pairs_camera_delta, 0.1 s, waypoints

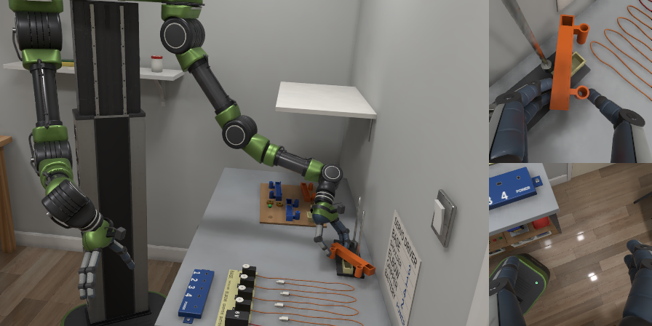R -328 288 1101, 24 97 10, -36 19 -91, 126, tips 0 -86 139, 12 86 139, -12 86 139. L 287 271 1406, 27 95 -18, -83 14 -53, 47, tips 0 32 145, 12 -32 147, -12 -32 146. Base. Camera 1556, 5 -94 -33

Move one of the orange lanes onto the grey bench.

R: position x=+0 y=-1 z=+0 rotation rx=+0.0 ry=+0.0 rz=-0.1 thumb thumb_x=+0 thumb_y=-3 thumb_z=-1 index index_x=+0 index_y=+1 index_z=+0 middle middle_x=+0 middle_y=+1 middle_z=+0 | L: position x=-4 y=-17 z=-6 rotation rx=-0.1 ry=+0.0 rz=+0.1 grip=-15 thumb thumb_x=+0 thumb_y=-12 thumb_z=-2 index index_x=+0 index_y=+11 index_z=-2 middle middle_x=+0 middle_y=+11 middle_z=-2 | base forward=-1 left=+0 turn_left=+0.0
